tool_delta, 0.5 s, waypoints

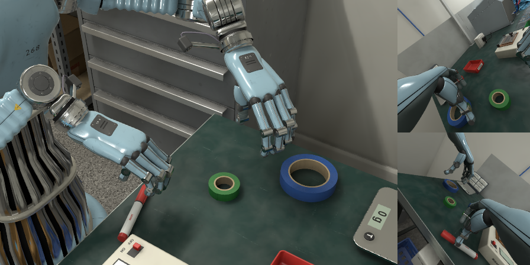R -119 679 691, 0 100 0, 96 0 -28, 45, tips 16 58 127, 25 120 127, 6 120 127, -11 121 122, -27 124 106. L 99 631 760, 0 100 -2, -44 2 90, 86, tips 16 -38 127, 25 -140 127, 6 -140 128, -11 -141 123, -27 -144 106. Camera 747, -1 64 77, 100 1 0

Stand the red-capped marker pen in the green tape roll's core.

R502499506500500500501t500500500i500500500m500500500r500500500l500500500 L434502466500500500499t500501500i500499500m500500500r500500500l500501500
